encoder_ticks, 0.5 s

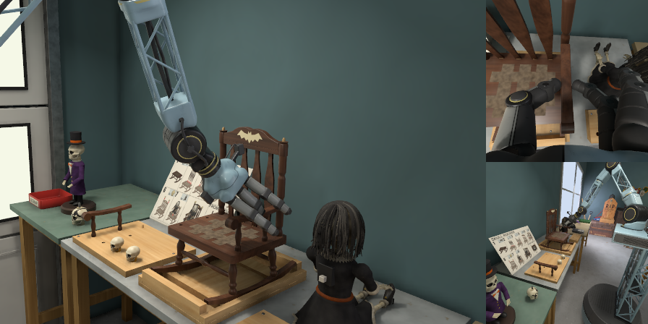R joints 42 38 28 127 -9 -23 65, 736 -137 233, 71 5 -71, 13 -99 6, 20, tips 0 -23 175, 30 100 175, 0 20 178, -30 100 175. Torso joints 587. Camera 108 -1022 589, 55 81 -21, 83 -55 4
2521,2483,2368,3497,1950,1785,2790,20,0,-23,175,30,100,175,0,20,178,-30,100,175,587

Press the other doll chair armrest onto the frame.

2500,2369,2396,3581,2007,1794,2815,42,0,-34,176,30,121,160,0,32,178,-30,122,159,587
